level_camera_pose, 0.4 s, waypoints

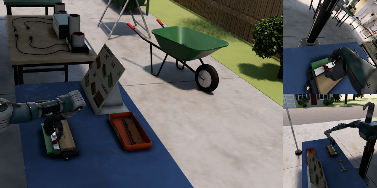R -311 910 1410, 1 100 0, -87 0 49, 39, tips 15 20 124, 21 74 125, 4 74 125, -13 74 122, -28 76 109. Base. Camera 999, 4 43 90, 100 -8 0
R422728602501600500413500549039t500500500i500500500m500500500r500500500l500500500 B500500500

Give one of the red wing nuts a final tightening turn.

R422733603500600500413500550025t500508500i500493500m500491500r500490500l500491500
